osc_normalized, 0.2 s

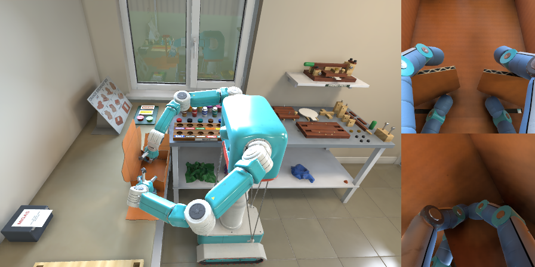R 550 -34 17, 29 -21 -94, 16 -95 26, 1, tips 0 -7 123, 7 0 123, 0 8 121, -7 0 123. L 521 159 32, -4 -82 -58, -71 -39 59, 60, tips 0 41 123, 39 0 123, 0 -33 122, -35 0 122. Base. Camera 331 896 877, -7 -81 -58, -100 4 5

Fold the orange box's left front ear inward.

[-0.006, -0.002, 0.004, -0.005, 0.009, -0.004, 1.00, 0.000, -0.094, 0.063, 0.133, 0.000, 0.096, 0.000, 0.114, 0.079, -0.140, 0.000, 0.103, 0.001, 0.000, -0.006, 0.000, 0.000, 0.000, -0.14, 0.000, -0.006, 0.000, 0.000, 0.000, 0.000, 0.000, -0.013, 0.000, -0.013, 0.000, 0.000, 0.000, 0.000, 0.000]
